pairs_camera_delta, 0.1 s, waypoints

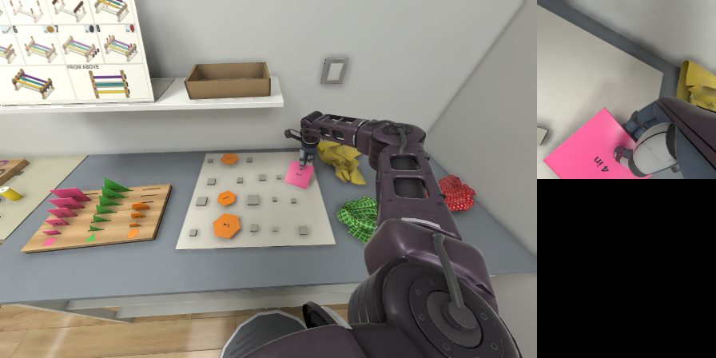R 135 -48 728, -14 92 36, 29 -31 90, 0, tips 14 36 102, 20 50 104, 5 48 105, -9 36 47, -19 35 43. Base. Head -28 47. Camera 557, 0 -68 -73

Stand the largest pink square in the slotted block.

position x=-1 y=-2 z=-8 rotation rx=+0.0 ry=+0.0 rz=-0.1 grip=+1 thumb thumb_x=+0 thumb_y=+7 thumb_z=-3 index index_x=+0 index_y=-3 index_z=+0 middle middle_x=+0 middle_y=-6 middle_z=-3 ring ring_x=+0 ring_y=+0 ring_z=+1 little little_x=+1 little_y=+0 little_z=+0 | base forward=+0 left=+0 turn_left=+0.0 | head pan=-1.0 tilt=+0.2
